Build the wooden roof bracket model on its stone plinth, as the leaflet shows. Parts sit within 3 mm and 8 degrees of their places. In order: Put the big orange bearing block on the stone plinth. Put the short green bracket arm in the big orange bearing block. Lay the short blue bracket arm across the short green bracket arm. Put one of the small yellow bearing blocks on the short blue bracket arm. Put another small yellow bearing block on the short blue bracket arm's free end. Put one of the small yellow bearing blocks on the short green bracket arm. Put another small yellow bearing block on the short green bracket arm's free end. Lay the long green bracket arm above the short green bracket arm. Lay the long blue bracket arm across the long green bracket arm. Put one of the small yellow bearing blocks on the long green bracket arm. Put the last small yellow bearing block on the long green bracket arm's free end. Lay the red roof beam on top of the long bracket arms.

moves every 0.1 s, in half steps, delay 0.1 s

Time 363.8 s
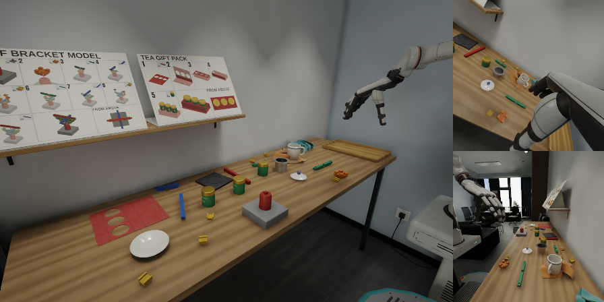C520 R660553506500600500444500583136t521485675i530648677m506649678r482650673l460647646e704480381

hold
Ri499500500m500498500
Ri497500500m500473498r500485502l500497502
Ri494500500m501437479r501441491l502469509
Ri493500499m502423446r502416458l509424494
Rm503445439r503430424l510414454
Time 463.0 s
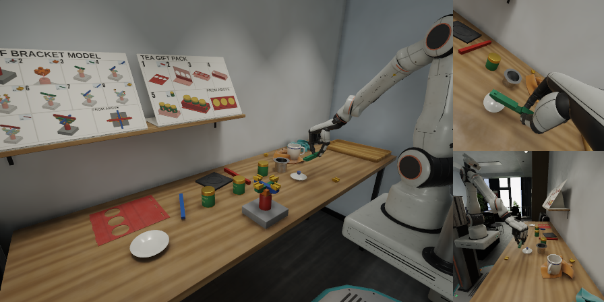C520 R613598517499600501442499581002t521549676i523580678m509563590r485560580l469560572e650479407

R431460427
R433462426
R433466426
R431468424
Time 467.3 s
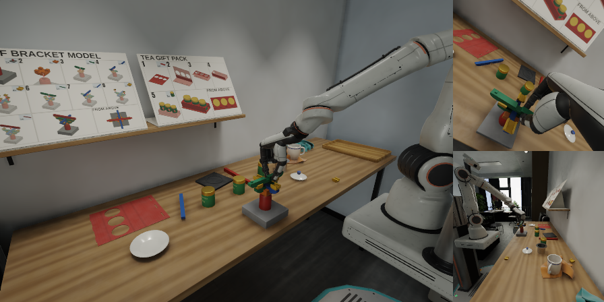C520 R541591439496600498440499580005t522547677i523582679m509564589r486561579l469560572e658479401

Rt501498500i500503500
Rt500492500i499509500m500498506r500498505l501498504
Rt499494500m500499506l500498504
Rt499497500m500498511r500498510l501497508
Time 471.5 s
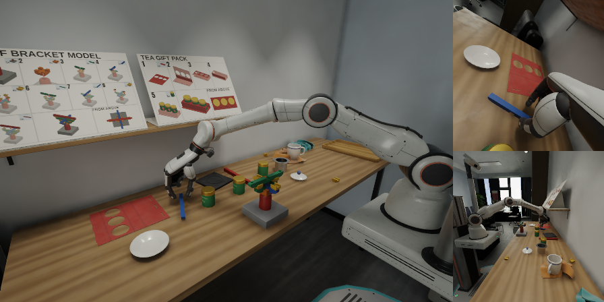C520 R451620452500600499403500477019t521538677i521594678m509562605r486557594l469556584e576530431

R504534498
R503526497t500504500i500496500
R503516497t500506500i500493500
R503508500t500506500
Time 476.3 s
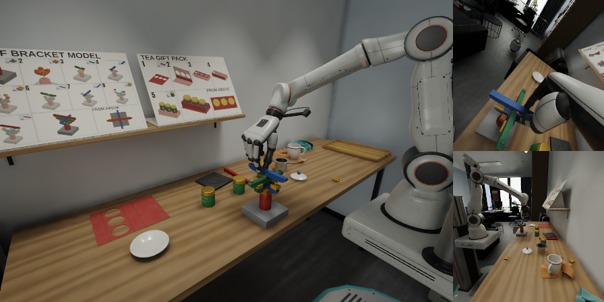C520 R532585439502600497420500440002t521548676i523580678m509564589r486561580l469559572e634481413

hold
R501502501501502499500
R501506501
R503508500t503518494
R503510500
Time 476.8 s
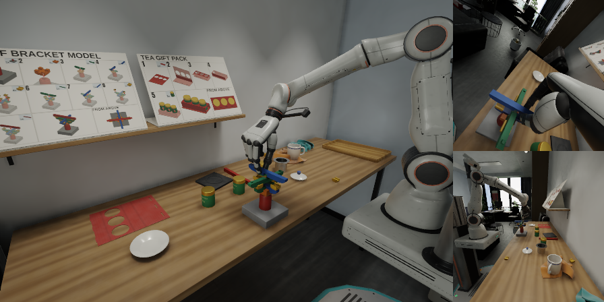C520 R532586439503600498420501441002t521548676i523580678m509564589r486561580l469559572e634481413

R503510500
R503510500
R503510500
R503508500
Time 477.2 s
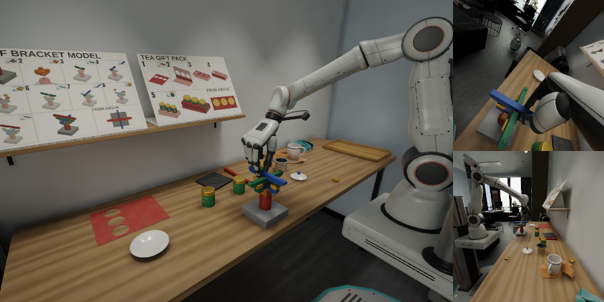C520 R532589439503600498420501441002t521549676i523580678m509564589r486561580l469559572e633481414

R503504500
hold
hold
hold
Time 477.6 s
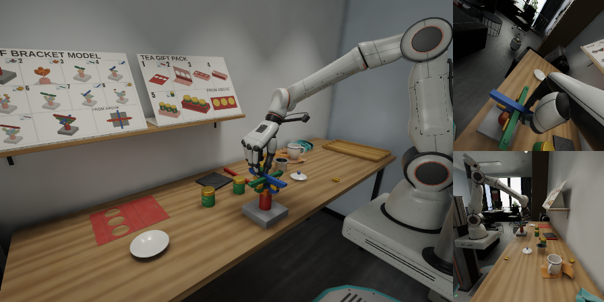C520 R532590439503600498420501441002t521549676i523580678m509564589r486561580l469559572e633481414

R503500500499500501500
R503504500
R504506501499500501500
R503506500
R503504500
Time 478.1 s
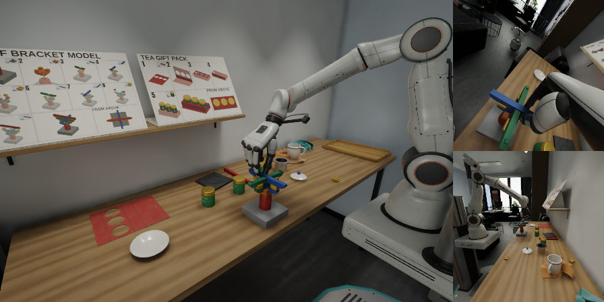C520 R532591439502600497420500441002t521549676i523580678m509564589r486561580l469559572e632481414

hold
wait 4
R503500500
hold
hold
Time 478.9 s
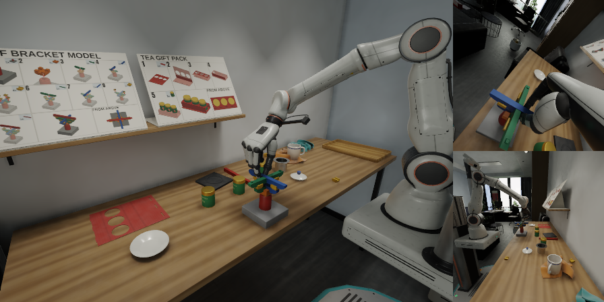C520 R532591439502600497420499441002t521549676i523580678m509564589r486561580l469559572e632481414

Rt502509498i501491497
R503498500t500499500i500499500
Ri500501500
Rt500499500i500502500
Rt500499500i500502500
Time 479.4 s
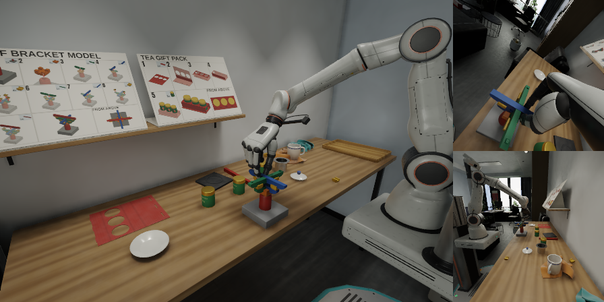C520 R532591439502600497420499441005t521547677i523581679m509564589r486561580l469559572e632481414

Rt500498500i499503500
R503498500t500491499i498511499m500499506r500498505l500498504
Rt500493500i498510500
Rt500496500i499507500m500498511r500496506l501497508
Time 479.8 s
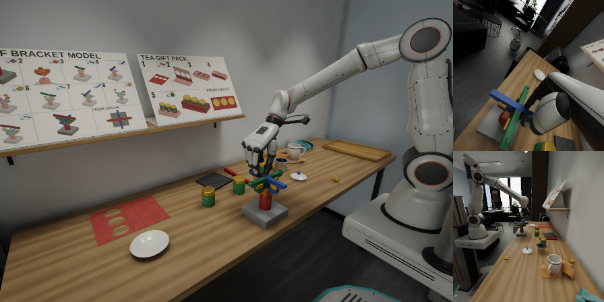C520 R533591439502600497420500441013t521541676i522588678m509563592r486559582l469558574e632481414

R503496500t500501500m500500506r500498507l500499505
R503480500m500501506r500499506l500500505
R503462506500502500500t500504500i500495499m500500506r500500507l501499505
R510452534502512504500t500504501i500493500
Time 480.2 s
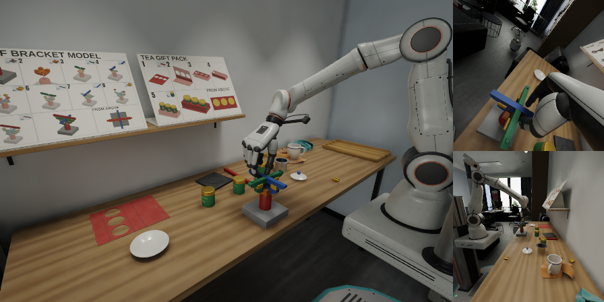C520 R533589439502600497419499441016t521541676i521593678m509562601r486557590l469557581e634481413

R518450563506522508500
R524448583507528510500t500504500i501495500
R523448590509532511500t500506500i501494500
R521450591509532511500i501494500
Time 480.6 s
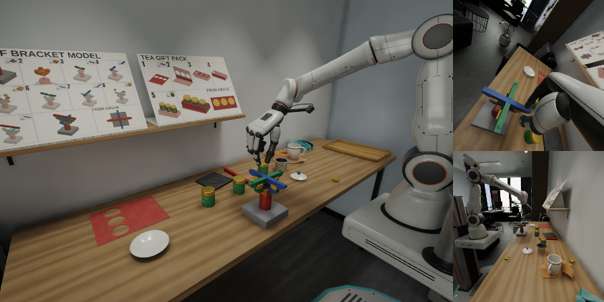C520 R536578454495600501410496456007t521545677i522585678m509561605r486557594l470555585e641479410

R523456593510534510500t500505500i500494500
R522466597513536509500t500505500i501494500
R522474597514534508500t500505500i501494500
R522484597516534507500t500505500i501495500
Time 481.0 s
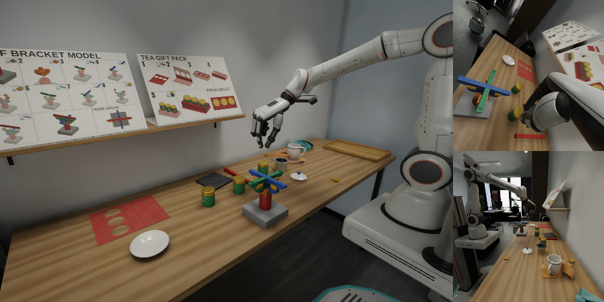C520 R539569475489599509403491480000t521552677i523578679m509561605r486557594l470555585e645479408

R520492596516536507500t500506500
R520498593516534507500t500503499i500498499
R521500594517534508500t500506498i500494498m500500499r500500499l500500499
R521500594517536505500t501510496i502489496m500500497r500501497l500501497
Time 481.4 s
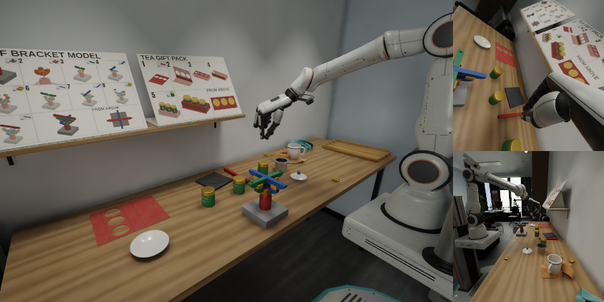C520 R543568497488597522401487505000t521556677i523575679m509562605r486557594l470555585e645479409

R519500594519536504500t501518494i503482493m500499495r500500496l501500496
R516498594519534504500t502518494i503481493m500500495r500500496l501501496
R517500590517534502500i503482493m500500495r500500496l501501496
R517500582517530502500m500500495r500500496l501501496
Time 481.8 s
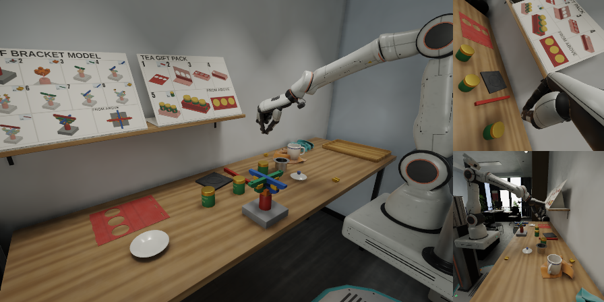C520 R548568519493594534406483529000t521558676i524573678m509561600r486557589l470556580e643480413

R512500572516526501500m500500496r500501496
R510500562514524500500m500500496r499501496l500501497
R509500549511518500500m500500496r499501496l500501497
R505498538511514500500m500500496r499501496l500501497
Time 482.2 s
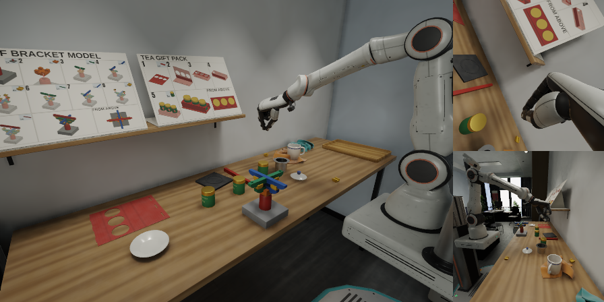C520 R550568535500590543413479545000t521558676i524573678m509561594r486558584l470557576e639481418

R508500532510514498500m500501497r500501497l500501497
R505500532508512500500m500502498r500502498l500501498
R508498535507512498500m500502498r500502498
R508502535507512498500
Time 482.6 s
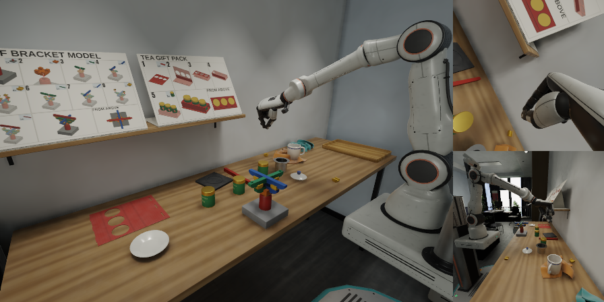C520 R552568543505588547418477552000t521558676i524573678m509563590r486559581l469559573e637482421

R507504534507512498500m500501499r499502499
R507506534507512498500
R507506534507512498500
R505506532507512498500
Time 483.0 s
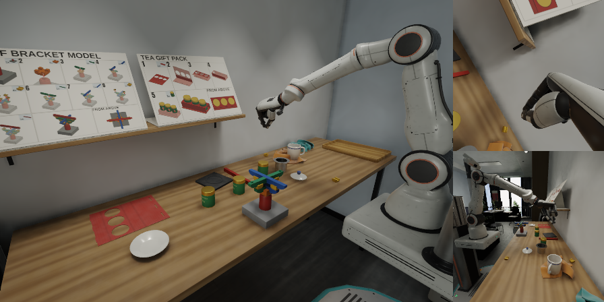C520 R553570550510586550423475559000t521558676i524573678m509564589r485561580l469559572e633483426

R505508535507514498500
R507522545507516498500
R507536554510518498500
R507548556511520497500
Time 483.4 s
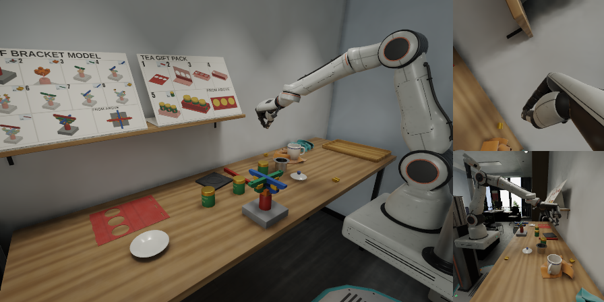C520 R555574560517584552430473566000t521558676i524573678m509564589r485561580l469559572e628487433

R506562561513522495500
R508576565513524495500
R508588562511522494500
R508592559511520494500
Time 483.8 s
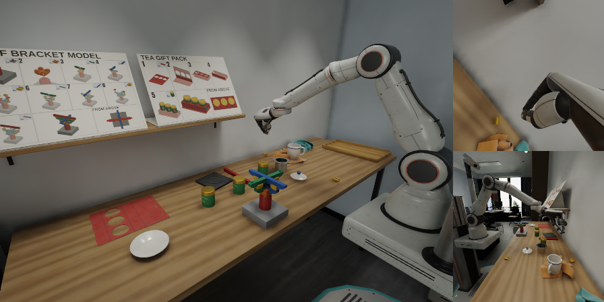C520 R558588574528580553441471575000t521558676i524573678m509564589r485561580l469559572e617498446

R507592556513520495500
R507594554510520495500
R506594552510518495500
R506586547510516495500
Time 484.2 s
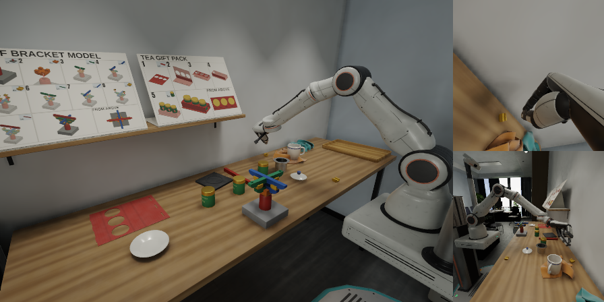C520 R560608587539576552452468582000t521558676i524573678m509564589r485561580l469559572e607515459

R505570535507512496500
R504548523506508497500
R502524510
R500508500
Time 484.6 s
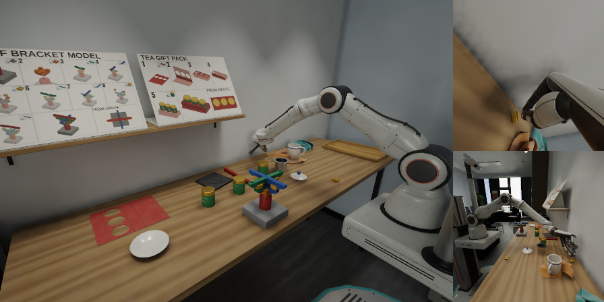C520 R561622594546573551459467585000t521558676i524573678m509564589r485561580l469559572e603527465

hold
R501500499
hold
hold
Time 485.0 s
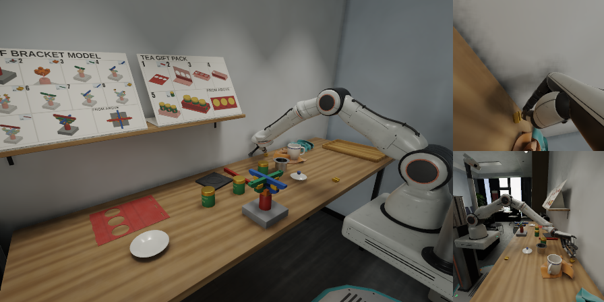C520 R561622594546572552459466584000t521558676i524573678m509564589r485561580l469559572e603527465

R504504501
R510514507500498500500
R513518509
R510516510503498500500
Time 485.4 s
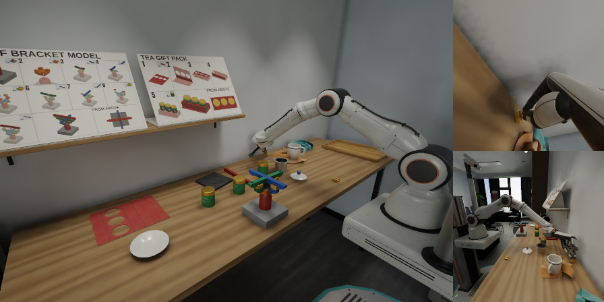C520 R562624595546572552458466584000t521558676i524573678m509564589r485561580l469559572e603528466

R501508501
R494506486500498500500
R486506476
R482504472
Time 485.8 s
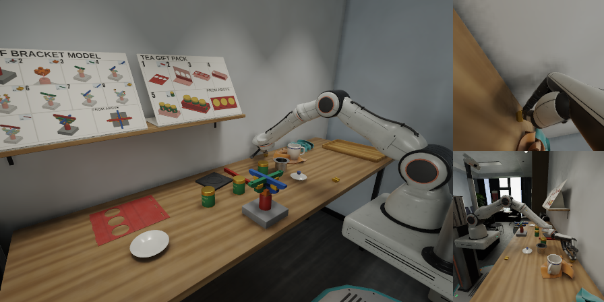C520 R562626595545572553457465583000t520559676i523574678m509564589r485561580l469559572e603529466

R481504471
R481504471
R481504471
R481504471
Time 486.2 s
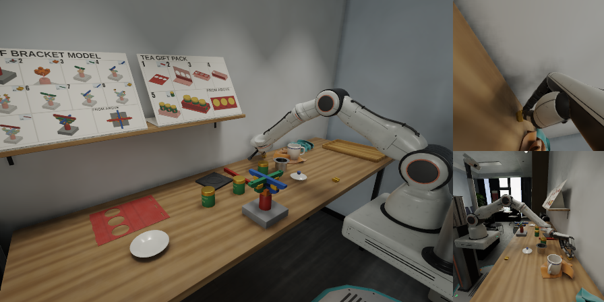C520 R557626589545572554457465583000t520559676i523574678m509564589r485561580l469559572e600527463

R481504471
R481504471
R483504471
R486504474
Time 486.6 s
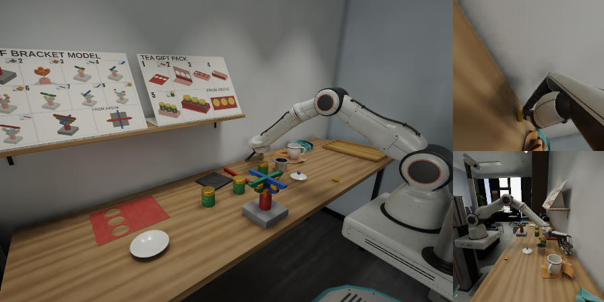C520 R553626584545572554457465583000t520559676i523574678m509564589r485561580l469559572e598526460

R488498481
R494488489
R501480496
R503474500
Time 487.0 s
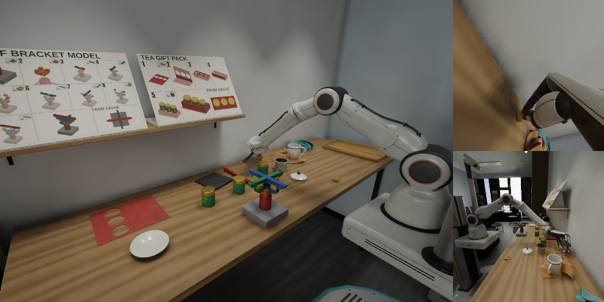C520 R551624580545572553457465583000t521558676i523573678m509564589r485561580l469559572e598524459

R503480500
hold
hold
R501498499499502501500
